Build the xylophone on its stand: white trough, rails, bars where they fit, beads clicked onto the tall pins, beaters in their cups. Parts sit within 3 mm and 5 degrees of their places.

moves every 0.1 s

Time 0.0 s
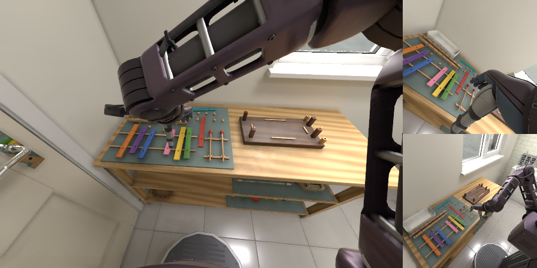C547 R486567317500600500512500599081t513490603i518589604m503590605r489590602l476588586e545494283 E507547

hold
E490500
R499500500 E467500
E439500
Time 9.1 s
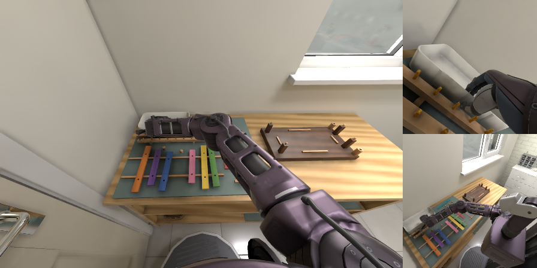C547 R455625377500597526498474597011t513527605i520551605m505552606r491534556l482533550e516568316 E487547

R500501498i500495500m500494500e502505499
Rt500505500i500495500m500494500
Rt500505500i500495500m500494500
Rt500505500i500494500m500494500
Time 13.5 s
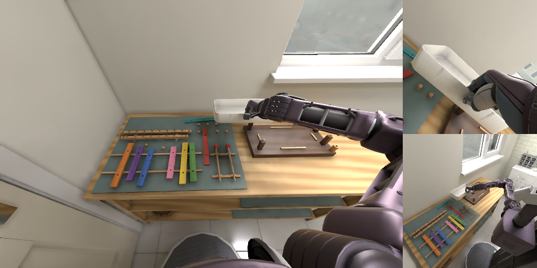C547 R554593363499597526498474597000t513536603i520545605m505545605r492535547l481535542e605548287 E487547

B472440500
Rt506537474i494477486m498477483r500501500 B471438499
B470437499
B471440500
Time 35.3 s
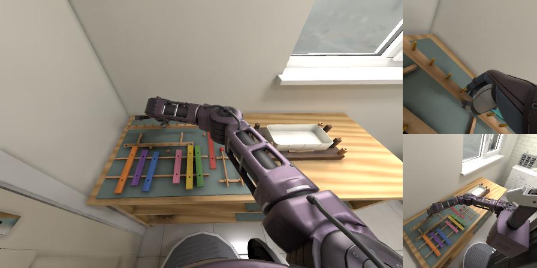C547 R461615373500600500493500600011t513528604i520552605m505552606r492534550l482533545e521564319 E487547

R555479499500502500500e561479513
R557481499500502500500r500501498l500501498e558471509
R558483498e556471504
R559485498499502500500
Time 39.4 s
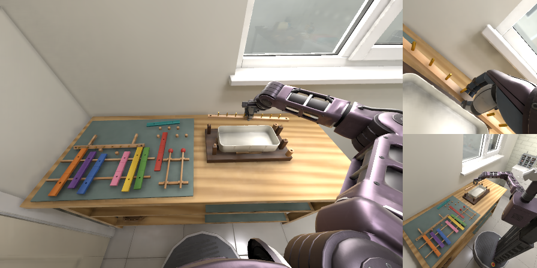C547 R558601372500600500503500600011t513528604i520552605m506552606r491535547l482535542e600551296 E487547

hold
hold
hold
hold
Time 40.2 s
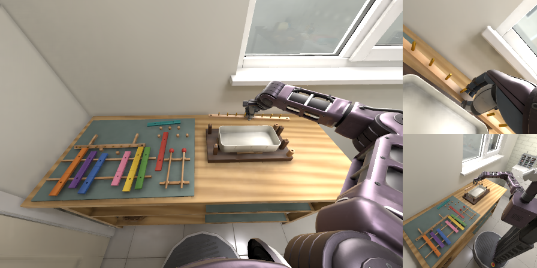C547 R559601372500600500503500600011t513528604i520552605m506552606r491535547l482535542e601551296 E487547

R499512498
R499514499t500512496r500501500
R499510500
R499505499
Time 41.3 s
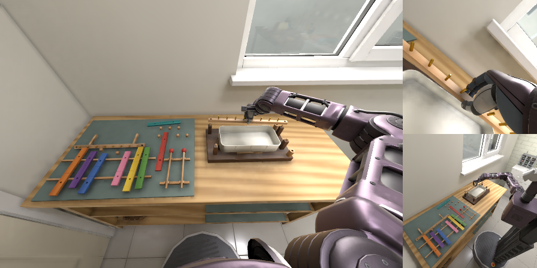C547 R559606372500600500504500600011t512528604i520552605m506552606r491536547l482535542e600553296 E487547

R498503498503500499500
R498506497503501499500
R498507498502501499500
R498507498
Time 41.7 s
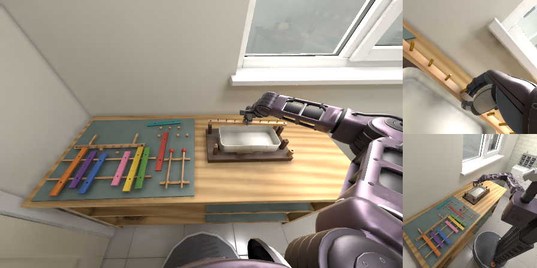C547 R559608372501600504505496600011t512528604i520552605m506552606r491536547l482535542e601554295 E487547

R499505499
hold
hold
R499499499
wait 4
R499501499
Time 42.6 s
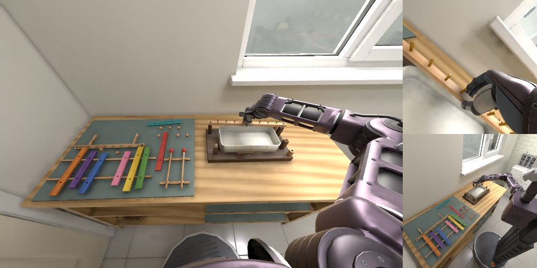C547 R559610372502600504505496600011t512528604i520552605m506552606r491536547l482535542e600555296 E487547

R499504499
R499505499
R499503499
R499501499
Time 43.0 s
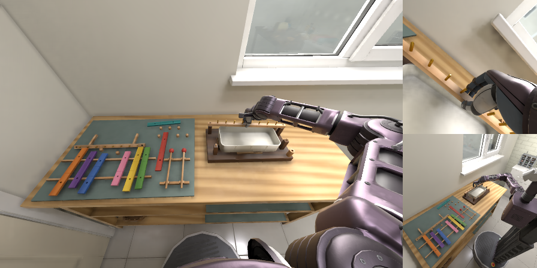C547 R559611372502600504505496600011t512528604i520552605m506552606r491536547l482535542e600555296 E487547

hold
Rt502512496i500494498m499492496
hold
hold
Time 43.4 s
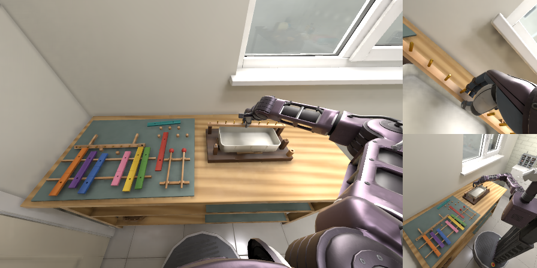C547 R558612372502600504505496600011t512527604i521551605m505551605r491536547l482535542e600555296 E487547

Rt501506498i499498499m500497498
R500499499500500499500t500501500i499500500m501500500
Rt500498500i499503500m500503500
Rt500496500i500504500m500504500
Rt500495500i500506500m500506500r500500501l500499501
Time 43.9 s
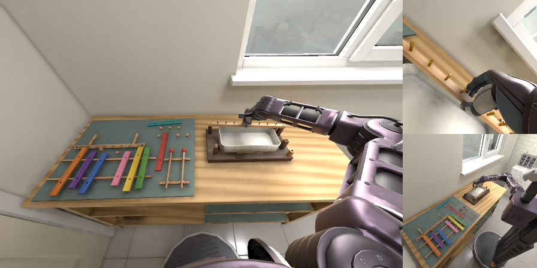C547 R559612372502600503505496600016t512525605i520554605m506554605r491536547l482535542e600555296 E487547

Ri500504500m500504500r500500503l500498504
Rr500499504l500499503
Rr500498506l501499505
hold
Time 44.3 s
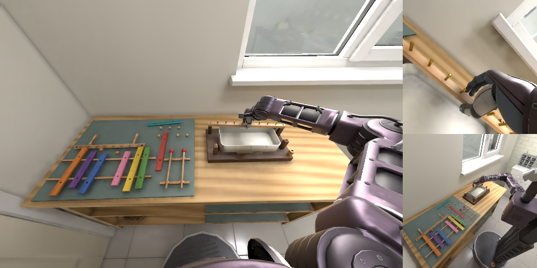C547 R559611372502600504505496600024t512521605i520558605m506558605r491535552l482534546e600555296 E487547

Rl501499503
R499495499r500500502
R498488499l500500501
R490482500502500500500l500500501
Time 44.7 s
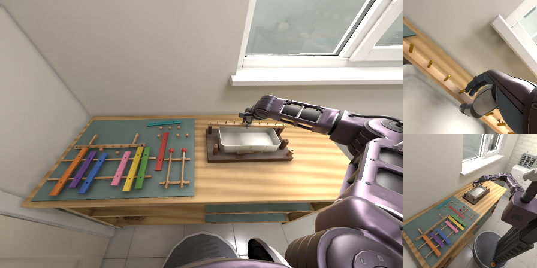C547 R559610371502600503505496600024t512521605i520558605m506558605r491534555l482533549e600555296 E487547

R477480500503499500500
R460482500505499500500
R447486501507498500500e480496521
R439491501508498500500e472497526
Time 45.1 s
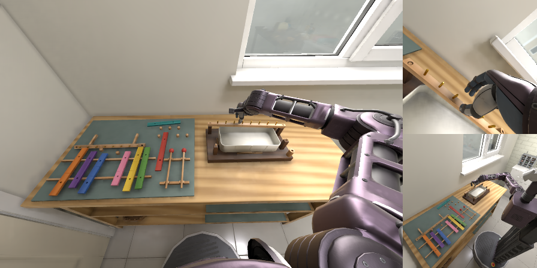C547 R546603372502599510504490599024t512521605i520558605m506558605r491534555l482533550e596553301 E487547

R436495501509498500500
R436498501509499501500
R436500501509499501500
R437502500509499501500e456507525
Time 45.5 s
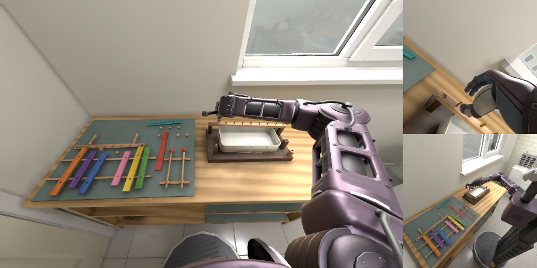C547 R521602373501598522502478598024t512521605i520558605m506558605r491534555l482533550e581555312 E487547

R437503500508498500500e452505523
R437504500508498500500e447499521
R437505501509498500500e443497518
R438507501509499501500e444502513
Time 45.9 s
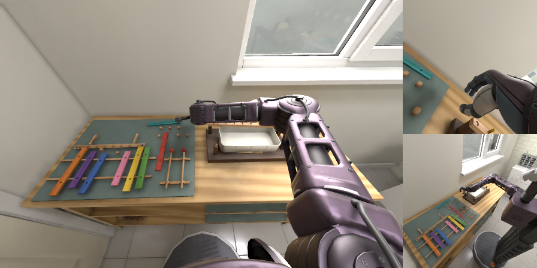C547 R497604374501595532500468595024t512521605i520558605m506558605r491534555l482533550e561555320 E487547

R438509500509499501500e444510508
R439511500509498500500e442514504
R439513500509498500500e441517499
R440516500509498500500e440520494
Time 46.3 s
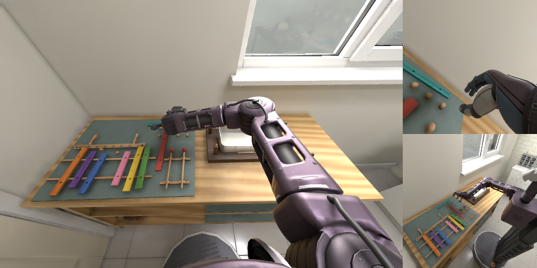C547 R472607375499590543498457590024t512521605i520558605m506558605r491534555l482533550e538560322 E487547

R444518500508499501500
R452522500507499500500
R464523500505499500500
R478520500504499500500
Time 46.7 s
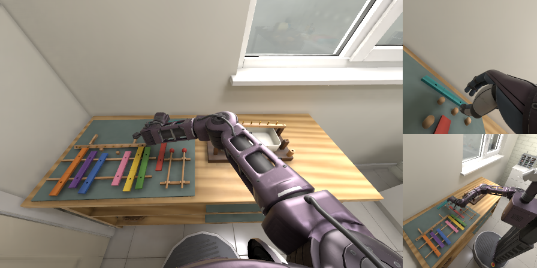C547 R454615376499586551497449586024t512521605i520558605m506558605r491534555l482533550e518568317 E487547

R490516499e488518491
R497511500e497514494
hold
hold
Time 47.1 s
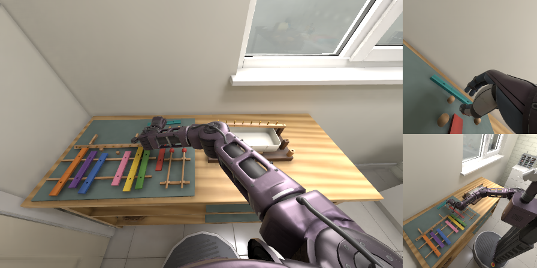C547 R451620376498585553497447585024t512521605i520558605m506558605r491534555l482533550e514574314 E487547

hold
B500501500
B499507500
B498518500
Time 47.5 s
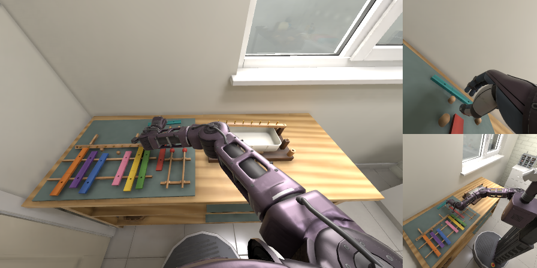C547 R450620376498585552497447585024t512521605i520558605m506558605r491534555l482533550e514574314 E487547

B496531500
B494544499
B493554499
B492561499
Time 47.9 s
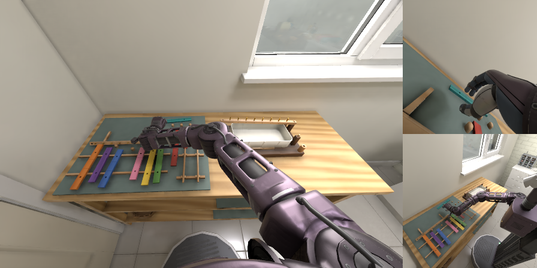C547 R450620376498585553497447585024t512521605i520558605m506558605r491534555l482533550e517574315 E487547

B492566500
B492567500
B492565500
B492560499
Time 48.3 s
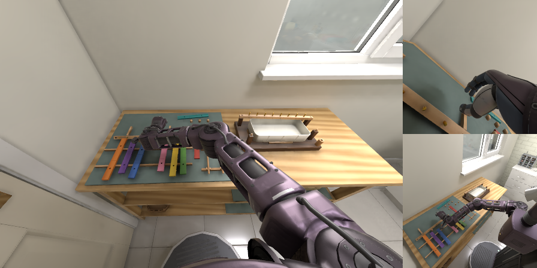C547 R451620376498585553497447585024t512521605i520558605m506558605r491534555l482533550e518574315 E487547

R501499499 B493553499
B495541499
B496530500
B498517500
